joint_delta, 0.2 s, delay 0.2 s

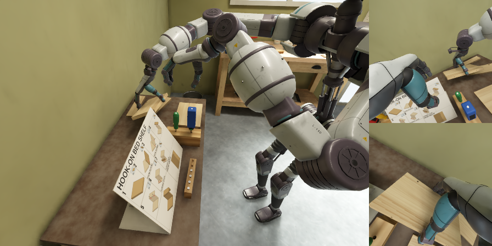R joints 108 43 -109 74 90 -60 55, 830 -285 156, -35 26 -90, 86 -29 -41, 119, tips 21 -19 149, 30 137 149, 6 136 152. L joints 82 30 -50 114 49 -85 47, 708 -21 408, 10 -19 -98, -93 34 -16, 70, tips 22 -13 153, 30 -103 155, 6 -103 154. Torso joints 521. Base. Camera 854 621 727, -19 -76 -62, -97 23 1

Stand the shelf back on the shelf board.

R483534548485673405418500t498515503i500486504m500488502 L447452480476481651420477t500489500i500510500m500511500 B500500500
